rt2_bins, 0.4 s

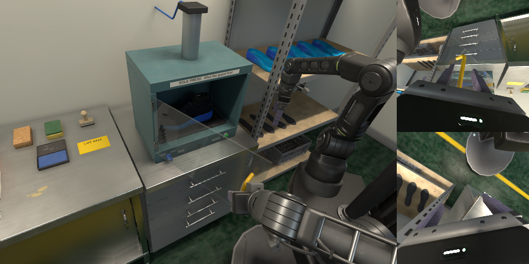R 273 -398 107, 0 0 -100, 0 100 0, 110. L 392 167 190, 20 -61 -76, 95 32 0, 50. Camera 459 561 740, 14 -74 -66, -96 -26 8

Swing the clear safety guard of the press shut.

0 128 128 128 128 128 128 0 129 128 128 128 128 128 232
